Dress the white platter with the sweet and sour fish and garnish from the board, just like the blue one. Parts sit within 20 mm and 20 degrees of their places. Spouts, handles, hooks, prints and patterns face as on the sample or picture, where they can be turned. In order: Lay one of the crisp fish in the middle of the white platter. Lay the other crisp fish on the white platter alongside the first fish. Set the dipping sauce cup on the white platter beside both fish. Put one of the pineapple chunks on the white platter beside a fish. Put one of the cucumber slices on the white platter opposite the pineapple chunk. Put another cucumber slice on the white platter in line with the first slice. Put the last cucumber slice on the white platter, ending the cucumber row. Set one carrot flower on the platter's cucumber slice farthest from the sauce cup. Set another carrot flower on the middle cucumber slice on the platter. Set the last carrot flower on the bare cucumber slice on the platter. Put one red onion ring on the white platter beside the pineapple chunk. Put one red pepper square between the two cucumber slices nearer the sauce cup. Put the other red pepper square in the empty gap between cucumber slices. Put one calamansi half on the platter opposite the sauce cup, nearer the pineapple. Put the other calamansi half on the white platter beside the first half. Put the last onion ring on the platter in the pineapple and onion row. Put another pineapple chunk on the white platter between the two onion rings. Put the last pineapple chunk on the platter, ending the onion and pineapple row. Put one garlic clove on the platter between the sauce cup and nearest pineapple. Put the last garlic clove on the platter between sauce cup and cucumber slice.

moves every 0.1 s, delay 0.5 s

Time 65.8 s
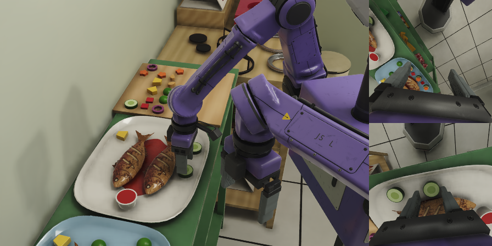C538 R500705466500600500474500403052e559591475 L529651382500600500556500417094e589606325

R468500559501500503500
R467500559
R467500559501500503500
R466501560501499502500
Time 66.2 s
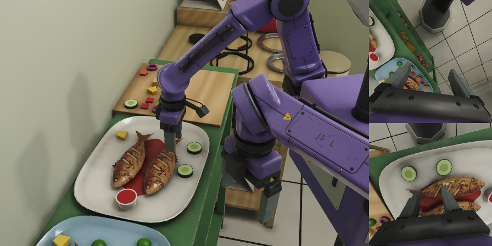C538 R489698485499600500475500403052e554591486 L529651382500600500556500417094e589606325

R466501560502499502500
R466501559502499503500
R467501557
R469503555501500503500
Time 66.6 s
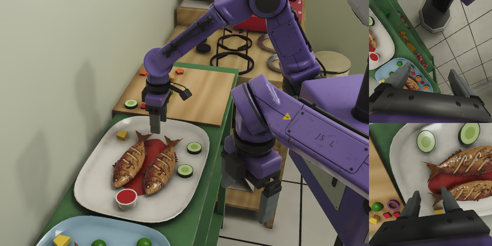C538 R477698505496600500475499403052e545595497 L529651382500600500556500417094e589606325

R472505549
R477508541
R482510530
R488510520
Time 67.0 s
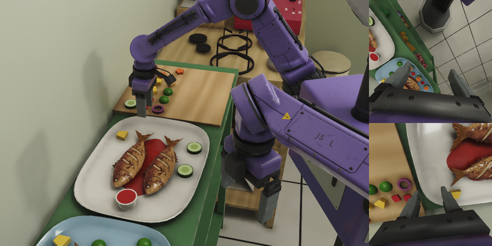C538 R465698526494600501476500403052e537602507 L529651382500600500556500417094e589606325

R494507510
hold
hold
R500500500
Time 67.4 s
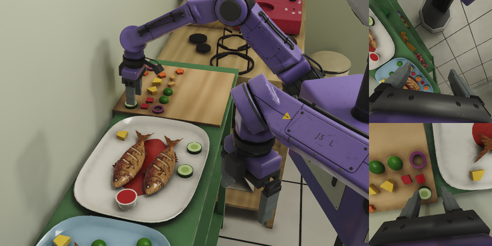C538 R456700541492600501476500403052e532609514 L529651382500600500556500417094e589606325

hold
R499501500
R500505500
R500510500
